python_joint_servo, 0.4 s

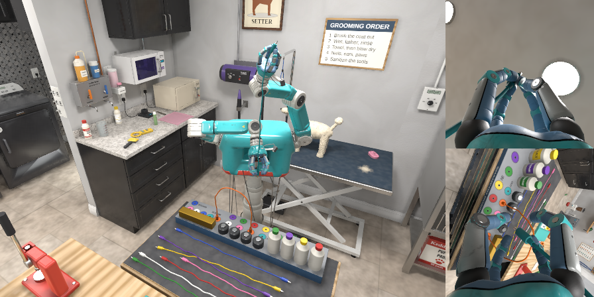R joints 118 38 -72 102 85 -85 125, 454 4 1228, 58 13 -80, 70 -57 42, 44, tips 0 -29 123, 29 0 123, 0 29 123, -28 0 124. L joints 161 18 -130 49 -148 64 -159, 460 28 1776, 53 22 82, -22 97 -11, 3, tips 0 0 121, 13 0 121, 0 -16 122, -7 0 123. Torso joints 469. Base. Camera 1487 -53 1923, -87 -9 -48, -10 99 -1
right.servo_j([2.053, 0.661, -1.264, 1.780, 1.492, -1.478, 2.179])
right.gripper.move(0.044)
right.move_thumb(0.000, -0.029, 0.123)
right.move_index(0.029, 0.000, 0.123)
right.move_middle(0.000, 0.029, 0.123)
right.move_ring(-0.028, 0.000, 0.124)
left.servo_j([2.816, 0.319, -2.277, 0.854, -2.579, 1.111, -2.776])
left.gripper.move(0.003)
left.move_thumb(0.000, 0.000, 0.121)
left.move_index(0.013, 0.000, 0.121)
left.move_middle(0.000, -0.016, 0.122)
left.move_ring(-0.007, 0.000, 0.123)
torso.move(0.469)
base.move(0.000, 0.000, 0.000)

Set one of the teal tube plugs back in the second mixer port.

right.servo_j([2.052, 0.679, -1.258, 1.794, 1.498, -1.482, 2.175])
right.move_middle(0.000, 0.028, 0.123)
right.move_ring(-0.029, 0.000, 0.124)
left.servo_j([2.816, 0.318, -2.277, 0.853, -2.578, 1.110, -2.777])
left.gripper.move(0.000)
left.move_thumb(0.000, -0.022, 0.102)
left.move_index(-0.016, -0.002, 0.099)
left.move_middle(-0.002, 0.019, 0.094)
left.move_ring(0.026, 0.000, 0.093)
